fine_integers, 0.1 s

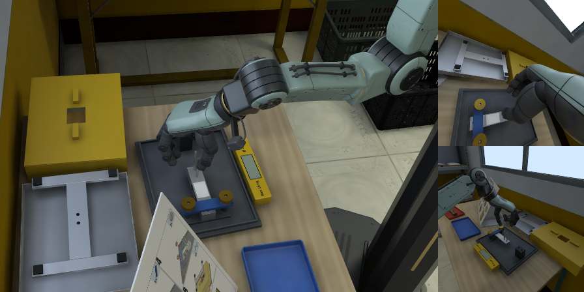R 449 287 130, -1 0 -100, 100 -3 -1, 38, tips 19 28 148, 30 85 150, 8 85 149, -13 49 79. Base. Camera 241 959 951, 14 -66 -74, -95 -30 8
44941,28714,13044,-22513,-21795,83,3850,1876,2762,14826,3032,8518,14987,807,8526,14926,-1344,4870,7937,0,0,0

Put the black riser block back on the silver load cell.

46372,25232,13364,-20786,-23530,-7,3949,1974,2664,14826,3030,8525,14985,828,8519,14913,-1346,4870,7948,-2,-1,1
